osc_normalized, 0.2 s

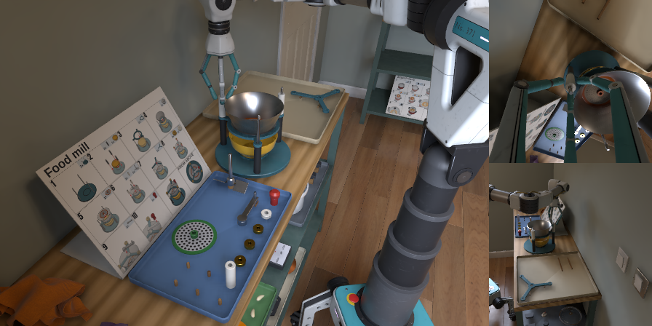R 510 -399 188, 0 0 -100, -85 53 0, 31, tips 0 -22 199, 19 11 200, -18 11 199. Base. Camera 574 624 717, -11 -79 -61, -99 13 1

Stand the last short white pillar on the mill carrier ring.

[0.003, 0.043, 0.138, 0.000, 0.000, 0.000, 0.64, 0.000, 0.000, 0.000, 0.000, 0.000, 0.000, -0.004, 0.006, -0.001, 0.000, 0.000, 0.000]
